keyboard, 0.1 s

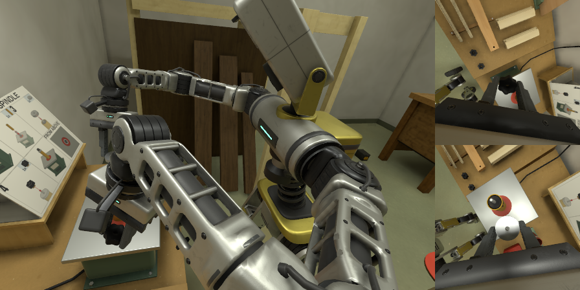R -256 363 498, -2 95 -31, -100 0 8, 48. L -149 351 240, -29 96 -4, -89 -26 37, 36. Base. Camera 695, 5 52 85, 100 -10 0

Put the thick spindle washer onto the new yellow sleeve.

R> d1 r3 s5 e4 x12 L> x11
